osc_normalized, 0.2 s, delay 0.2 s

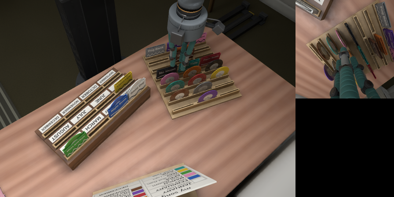R 554 0 132, -1 -1 -100, -100 8 1, 26. Base. Camera 922 -416 764, -43 33 -84, 61 79 0

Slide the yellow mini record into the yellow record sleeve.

[0.138, 0.264, -0.045, 0.001, -0.009, -0.086, 0.60, 0.000, 0.000, 0.000]
